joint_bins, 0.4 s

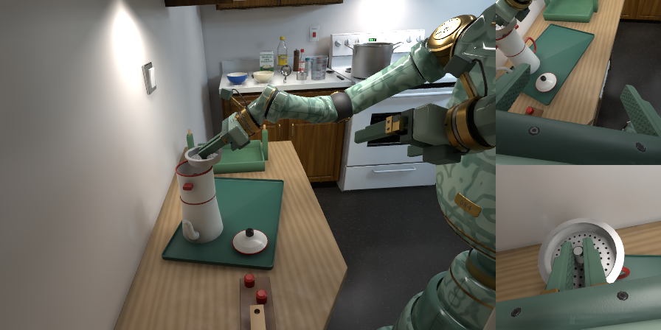R joints 50 33 -41 93 35 -75 -115, 670 -263 1047, 84 -7 -54, -8 -100 0, 12. L joints 36 21 -33 143 -154 100 -51, 339 -8 1139, 27 -82 -50, -93 -8 -36, 110. Torso joints 386. Base. Camera 637 428 1350, -10 -89 -45, -99 13 -5

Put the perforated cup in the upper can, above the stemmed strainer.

139 116 122 100 121 143 120 1 128 128 128 128 128 128 128 255 128 128 128 128
